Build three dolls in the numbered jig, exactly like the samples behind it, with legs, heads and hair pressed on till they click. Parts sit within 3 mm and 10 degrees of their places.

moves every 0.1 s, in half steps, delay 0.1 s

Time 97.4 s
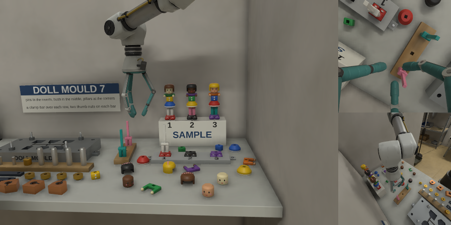C510 R466545501500600500400500502032t500477699i519511699m481511699e520443428

R457518526
R480508510
hold
hold
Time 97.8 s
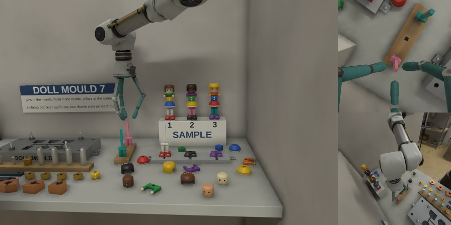C510 R459548507500600500400500502032t500477699i519511699m481511699e513449437

R498498496500500500500
hold
R501508497
R503526496500502500500
R503548496
R501566497
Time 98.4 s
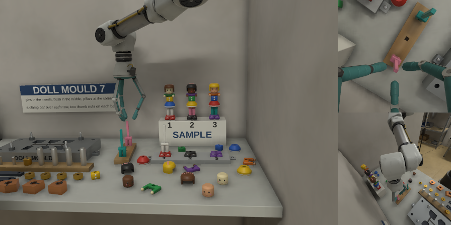C510 R459550507500600500400500502032t500477699i519511699m481511699e512451437

R499572498
R499568498
R498556496e488520506
R498542496
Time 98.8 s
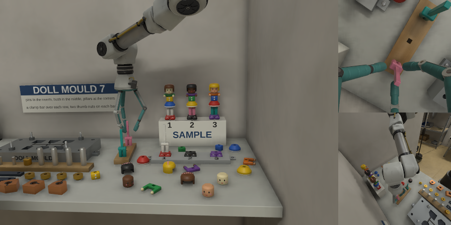C510 R459561506500600499400500503032t500477699i519511699m481511699e510455438

R499528498
R497516499
hold
hold
